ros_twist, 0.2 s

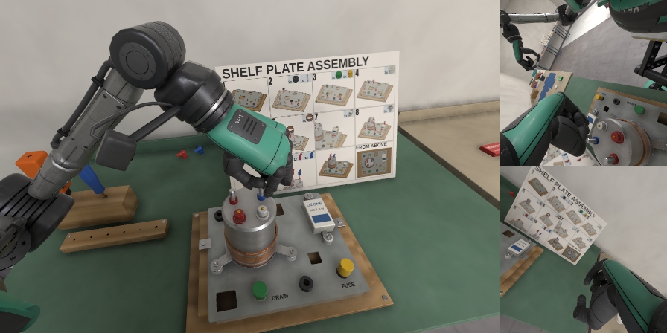R 428 -332 337, 0 0 -100, 94 34 0, 10, tips 18 29 107, 17 65 108, 6 44 74, -10 40 66, -22 39 59. L 360 75 249, 24 -2 -97, 10 100 0, 0, tips 26 -49 82, 16 -55 126, 6 -44 76, -10 -40 70, -24 -39 66. Base. Head 16 34. Camera 144 24 493, 71 23 -66, 27 -96 -4

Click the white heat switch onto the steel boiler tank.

right_twist: {linear: {x: 0.000, y: 0.000, z: 0.000}, angular: {x: 0.00, y: 0.00, z: 0.00}}
right_gripper: {position: 0.011}
right_thumb: {thumb_x: 0.000, thumb_y: 0.000, thumb_z: 0.000}
right_index: {index_x: 0.000, index_y: 0.000, index_z: 0.000}
right_middle: {middle_x: 0.000, middle_y: 0.000, middle_z: 0.000}
right_ring: {ring_x: 0.000, ring_y: 0.000, ring_z: 0.000}
right_little: {little_x: 0.000, little_y: 0.000, little_z: 0.000}
left_twist: {linear: {x: 0.000, y: 0.000, z: 0.000}, angular: {x: 0.00, y: 0.00, z: 0.00}}
left_gripper: {position: 0.000}
left_thumb: {thumb_x: -0.001, thumb_y: 0.005, thumb_z: -0.003}
left_index: {index_x: 0.000, index_y: 0.000, index_z: 0.000}
left_middle: {middle_x: 0.000, middle_y: 0.000, middle_z: 0.000}
left_ring: {ring_x: -0.002, ring_y: -0.001, ring_z: -0.005}
left_little: {little_x: 0.002, little_y: -0.001, little_z: -0.017}
cmd_vel: {linear: {x: 0.000, y: 0.000}, angular: {z: 0.00}}
head: {pan: 0.00, tilt: 0.00}
